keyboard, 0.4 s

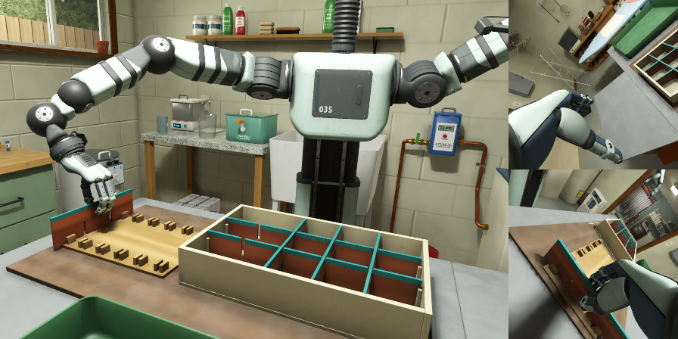R -315 271 696, 0 100 0, 96 0 -28, 20, tips 13 23 105, 18 56 106, 3 56 105, -11 56 102. L 456 21 564, 0 100 0, 16 0 99, 81, tips 13 10 103, 18 -89 104, 3 -89 105, -11 -90 102. Base. Camera 334, 1 25 97, 100 -3 0

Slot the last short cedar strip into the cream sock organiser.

R> d1 x11 thumb 0 6 0 index 0 -7 0 middle 0 -5 0 ring 0 -6 1
